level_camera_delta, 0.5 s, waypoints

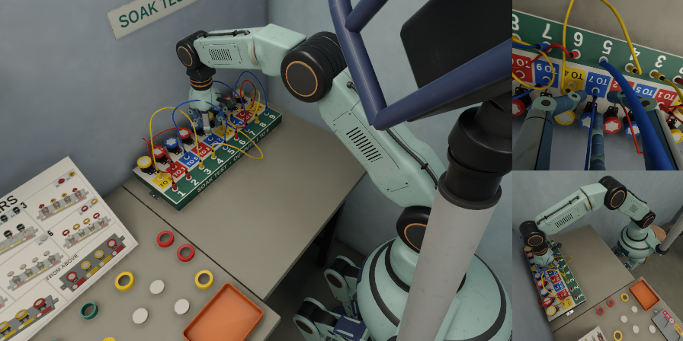R -160 681 767, 0 100 1, -83 0 -56, 36, tips 0 -27 147, 21 12 146, -23 13 147. Base. Camera 781, -2 76 65, 100 3 0

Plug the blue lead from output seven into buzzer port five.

R500486499500500500501t500500499i500501501m500499500 B500500500
